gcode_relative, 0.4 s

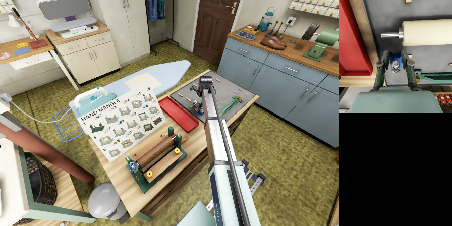R 592 603 41, 0 0 -100, 100 2 0, 30. Base. Head 50 50. Camera 4 229 778, 41 49 -77, 77 -64 0

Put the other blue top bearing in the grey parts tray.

G91 G1 X0.0 Y0.0 Z0.0 A0.0 B0.0 C0.0 S45.2
